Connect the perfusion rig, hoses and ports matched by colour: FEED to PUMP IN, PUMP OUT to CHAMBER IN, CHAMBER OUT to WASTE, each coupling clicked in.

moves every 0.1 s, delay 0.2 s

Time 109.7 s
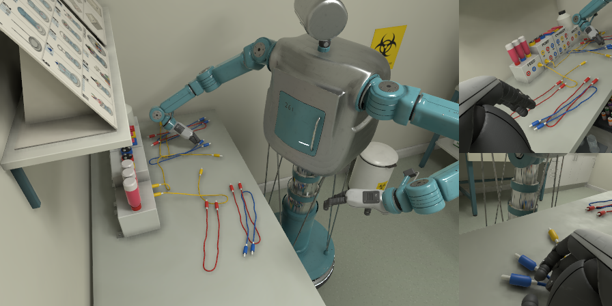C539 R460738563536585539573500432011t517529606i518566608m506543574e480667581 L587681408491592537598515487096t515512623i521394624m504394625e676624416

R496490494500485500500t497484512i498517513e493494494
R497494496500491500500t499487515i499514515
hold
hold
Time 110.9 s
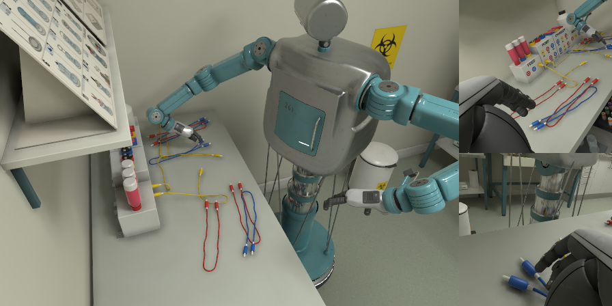C539 R458734562527585546586500450047t515505623i515589624m506543574e478665579 L587681408491592537598515487096t515512623i521394624m504394625e676624416

R503511506
R502507504
R501503502
Rt499500500
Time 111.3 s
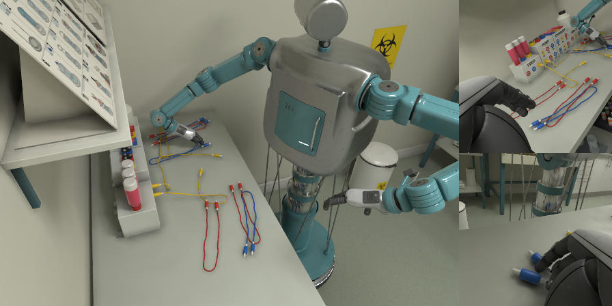C539 R460740566527585545585500448047t515505623i515589624m506543574e479667579 L587681408491592537598515487096t515512623i521394624m504394625e676624416

hold
hold
R501504502500499499500t500503496i500494492
R501506503500498499500t500508489i501489484
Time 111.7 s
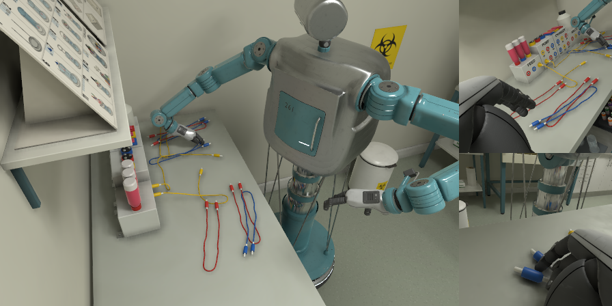C539 R460740566527585545585500448047t515505623i515589624m506543574e479667579 L587681408491592537598515487096t515512623i521394624m504394625e676624416

R502507503500497500500t500511484i501489485
R502506502500496500500t500512488i501491492
R501504502500496500500t500511494
R500504502500497500500t500505498i500495499
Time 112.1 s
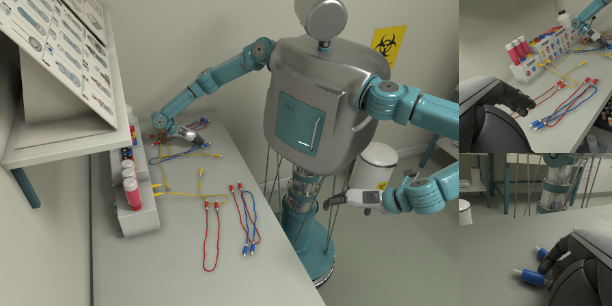C539 R461742567525585547588500452029t516516608i516576608m506543574e479668578 L587681408491592537598515487096t515512623i521394624m504394625e676624416

R500504503500497500500t500503499i500496499
R500504503500497500500
R500503502500497500500t500502500i500499500
R500501501500497500500
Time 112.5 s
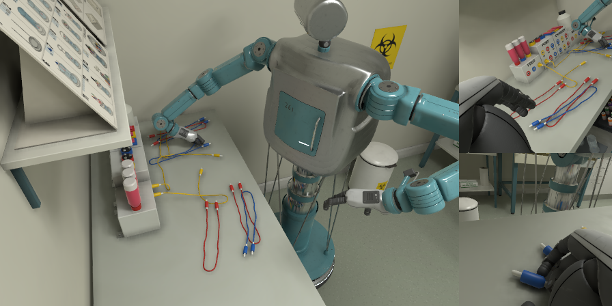C539 R461744568524585547589500455020t516522606i517571607m506543574e479668577 L587681408491592537598515487096t515512623i521394624m504394625e676624416

Rt500508498i502489497m500500499
Rt501518493i504480491m500500497
Rt500499501i500502501m500500501
Ri498511504m500500502
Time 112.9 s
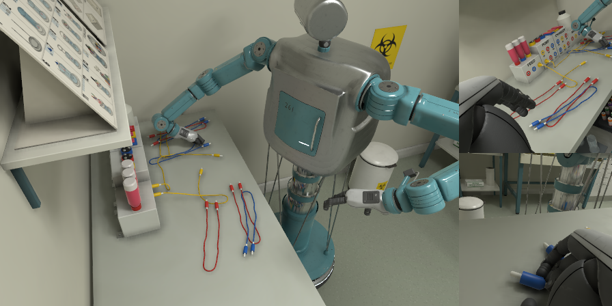C539 R460744568522585548591500458006t517531604i519560604m506543573e479668577 L587681408491592537598515487096t515512623i521394624m504394625e676624416

Rt500490503i497514504
Ri499505501
R500501500500499500500t500501500i500497500
R500501500500498500500t500504500
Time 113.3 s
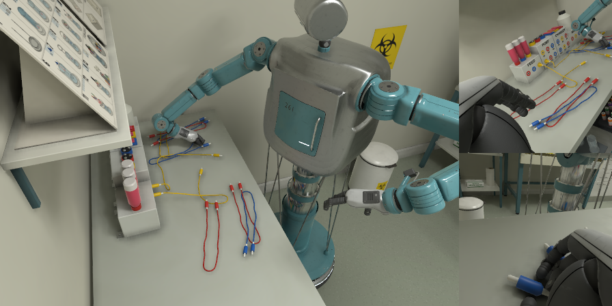C539 R460744568522585548591500458018t518524606i517571607m506543574e479668577 L587681408491592537598515487096t515512623i521394624m504394625e676624416

R499501500500497500500i501495500
R499501500500497500500t500504500i501495500
R499501499500498500500i500495500
R500501499i500495500
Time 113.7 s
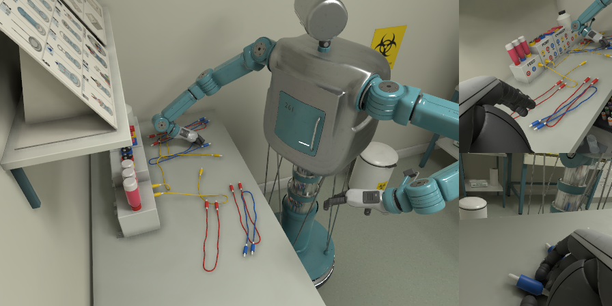C539 R460744568520585549592500461013t518527606i518566607m506543574e479668577 L587681408491592537598515487096t515512623i521394624m504394625e676624416

R500501499500499500500t499502500i500496500
Rt499503500i500496500
Rt499503500i500496500
Rt500504500i501496500
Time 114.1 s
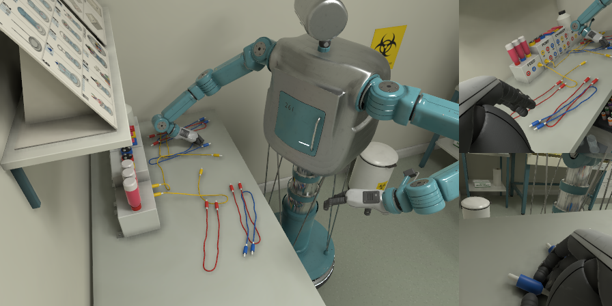C539 R460744568520585549593500463006t518531606i518560607m506543574e479669576 L587681408491592537598515487096t515512623i521394624m504394625e676624416

R500500500i500498500
R500495500t500501499i500498499
R500489500t500506497i501494497m500500497
R500483500i501493497
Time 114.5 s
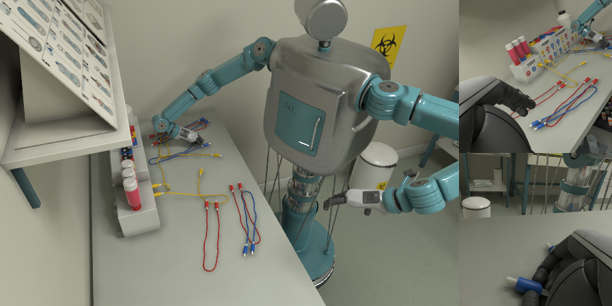C539 R460743568519585549593500463003t518533607i518559608m506543574e479668577 L587681408491592537598515487096t515512623i521394624m504394625e676624416

R501481500t500505498i501495498m500500497
R501487500m500500497
R500495500m500500497
Rm500500497
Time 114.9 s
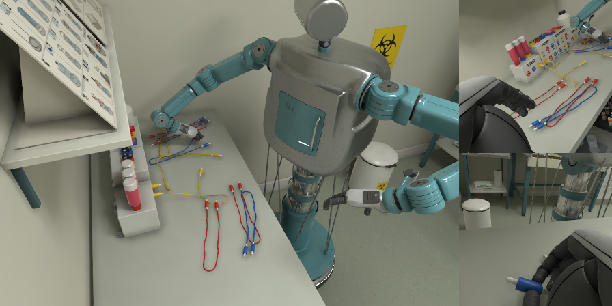C539 R460737568519585549593501463002t518534606i519557608m506543571e479665582 L587681408491592537598515487096t515512623i521394624m504394625e676624416

hold
Rm500500497
R498499499500504500500
R496498497500510500500m500500497
R492495493500519501500
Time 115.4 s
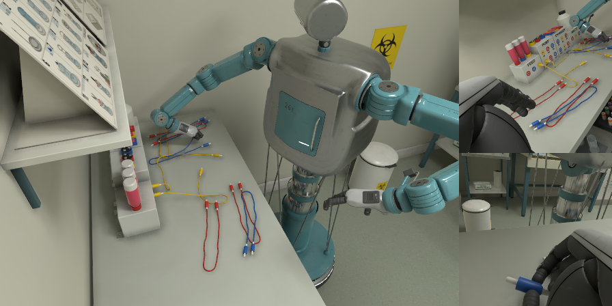C539 R460737568520585549593500462002t518534606i519558608m506544567e479665582 L587681408491592537598515487096t515512623i521394624m504394625e676624416

R488491489500529502500m500501498
R485489487501537502500
R484488487501541502500
R484488487501541502500t501505497i501494497m500501499
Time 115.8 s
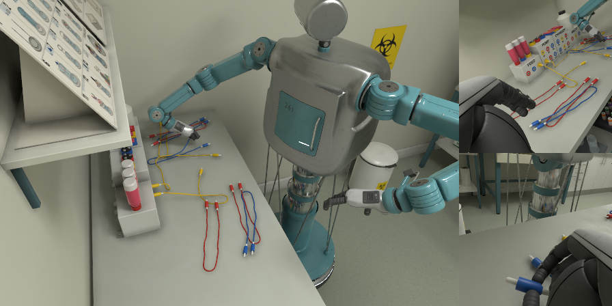C539 R457734564533585541575502434002t518534606i519558608m506544564e478664581 L587681408491592537598515487096t515512623i521394624m504394625e676624416

R485488487501540502500t501507497i501493496e506490524
R487490489501534501500t501508496i502492495
R491492492501525501500t501509496i502491495
R495496495501514500500t501508496i502492496
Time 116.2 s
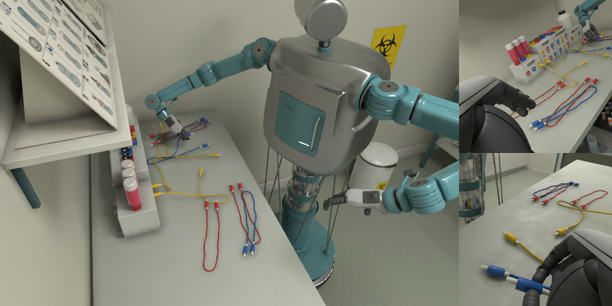C539 R451729558549586518527505404003t518534606i518557608m506545563e480661589 L587681408491592537598515487096t515512623i521394624m504394625e676624416

R498498498500506500500t500504498i500495498m500500499
hold
hold
hold
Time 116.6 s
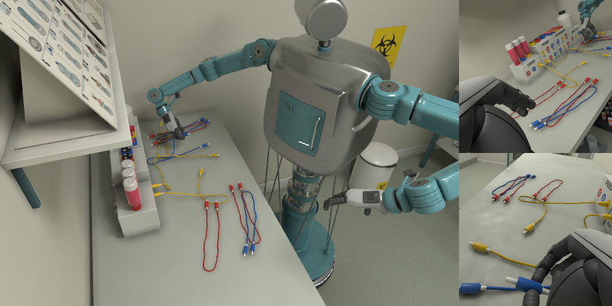C539 R449727556551585510509506401003t518534606i520557607m506545563e482660592 L587681408491592537598515487096t515512623i521394624m504394625e676624416

hold
B503507500
B510520500
B516533500
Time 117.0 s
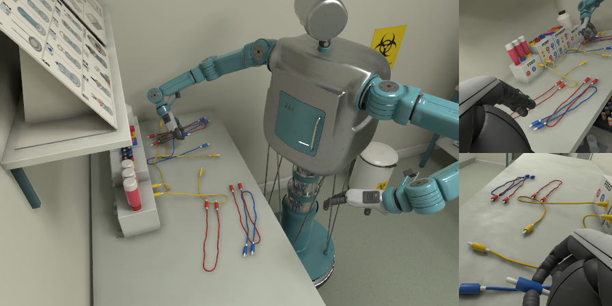C539 R449727556551586509509505401003t518534606i518557608m506545562e482660592 L587681408491592537598515487096t515512623i521394624m504394625e676624415

B520540500
B520540500
B515531500
B508516500
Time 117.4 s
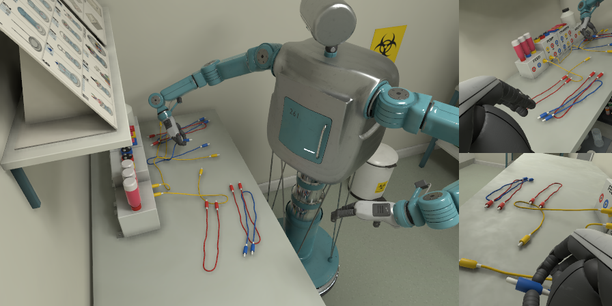C539 R454727540551586509509506401003t518534606i518557608m506545562e487660575 L591681392491592537598515487096t515512623i521394624m504394625e681624399

hold
hold
hold
hold
